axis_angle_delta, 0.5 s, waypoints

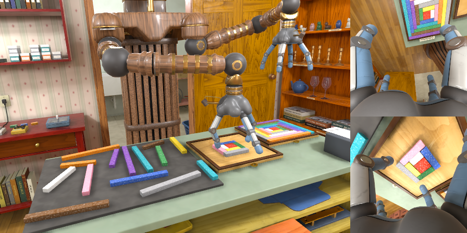R 701 125 65, 1 0 -100, -5 100 0, 110, tips 0 -65 179, 146 0 157, 0 65 179, -145 0 158. L 465 554 297, 0 0 -100, 57 -82 0, 195, tips 0 110 179, 110 0 179, 0 -110 179, -110 0 179. Camera 1461 -349 418, -91 30 -27, 32 95 -4

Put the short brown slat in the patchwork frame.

right position: -11.9 -15.1 1.1; rotation: 0.01 0.05 1.00 8.5; gripper: 11.1; thumb: 0.0 0.0 0.0; index: -0.1 0.0 0.0; middle: 0.0 0.0 0.0; ring: -0.1 0.0 -0.1
left position: 0.0 -0.1 0.0
